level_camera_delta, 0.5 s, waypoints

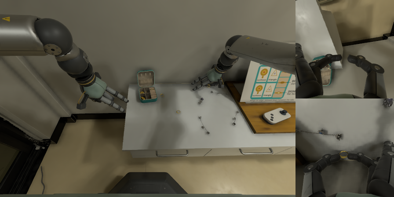R 380 564 572, -1 98 18, -100 0 -8, 16, tips 0 -19 129, 23 96 135, 0 14 130, -23 92 137. L -194 436 341, 7 99 13, -96 3 26, 12, tips 0 16 129, 23 -103 129, 0 -14 131, -23 -103 129. Base. Head 0 50. Camera 579, 0 77 64, 100 0 0

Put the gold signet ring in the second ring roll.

R431463451490442510485t500502499i500496503m500497498r500499500 L570493491525594498501t500500500i500500500m500500500r500500500 B500500500 E499500
